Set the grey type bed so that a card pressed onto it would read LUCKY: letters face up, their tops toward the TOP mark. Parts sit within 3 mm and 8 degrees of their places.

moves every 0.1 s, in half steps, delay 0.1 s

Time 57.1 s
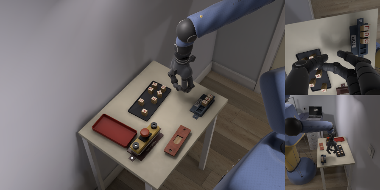C550 R530799513500600499565500424006t500476677i515522678m485485654e631666524

R384500560502474501500e393510493
R405504550504480501500e412510491
R438506532504488501500
R470508515501494503500
R490508505
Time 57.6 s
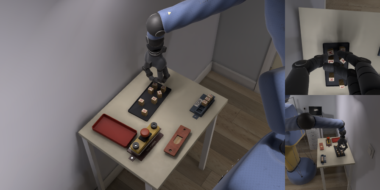C550 R505800526501600499578499437006t500475677i515522678m485485654e605667522

R498506499
R499502497502500501500
R499500497
hold
hold
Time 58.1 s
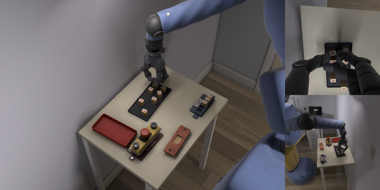C550 R504802527500600500578500438006t500475677i515522678m485485654e603668523

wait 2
R501506498
R501514496
R501522498503500499500
R499522497
R499518497
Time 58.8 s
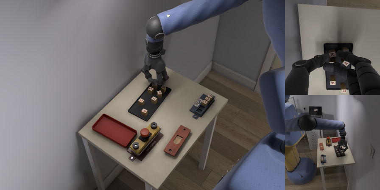C550 R504805527500600500578500438006t500475677i515522678m485485654e603670523

R501512498
hold
hold
Ri500502500
R499498497
Rt500504500i500497501
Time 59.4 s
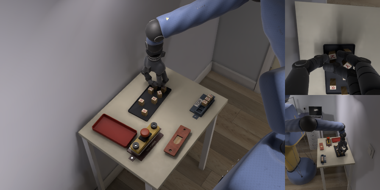C550 R504808527500600501578500438006t500476677i515522678m485485654e602672524

Ri500497501
Rt500504500
Ri500499500
hold
hold
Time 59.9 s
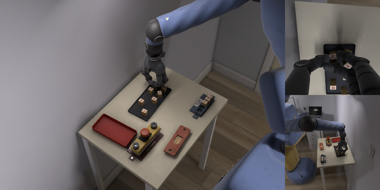C550 R504808527500600501578500438002t500478677i515520679m485486654e602672524

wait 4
R499486497
R501474496
R502460494
R507452492
R529452478500504500500e535472497
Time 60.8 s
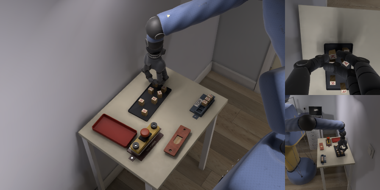C550 R505803526500600501578500438002t500478677i515520679m485486654e603670523

R558460461500510500500e559474501
R587472443500516500500e585484506
R606482430497520501500e601492507
R619492424498522499500e607500507
R619496422498522499500e604504504
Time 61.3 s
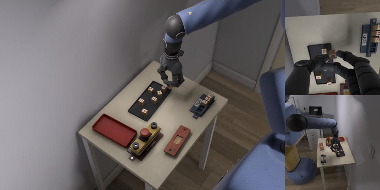C550 R525795514499600501570502428002t500478677i515520679m485486654e622663523

R616500421498522499500e603510501
R610498426498520499500e596508497
R594504435496516499500e582512496
R574506449496514499500e563514496
R547510467499510497500
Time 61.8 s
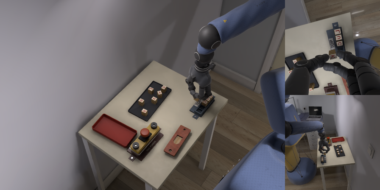C550 R554796495498600501556502417002t500478677i515520679m485486654e648664523

R525510483
R507510492
R501508496
hold
hold
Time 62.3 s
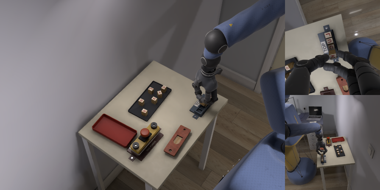C550 R559798492499600500553501415002t500478677i515520679m485486654e652666523

hold
R501498498489498507500
R502502501481496513500
R506510502483496513500
R504514501489498509500
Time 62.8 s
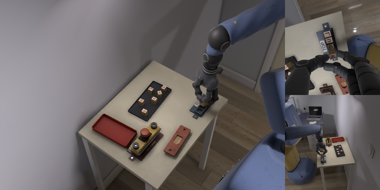C550 R559799492494599492555497417002t500478677i515520679m485486654e660670523

R498516499492500504500
R497516497497500503500
R499514497
R501512498
R501512498e497506501
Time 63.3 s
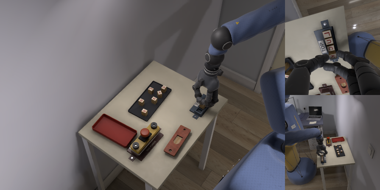C550 R559804492490599487556495417002t500478677i515520679m485486654e665676523

R499514497
R499510497
R501506498
hold
R499498497
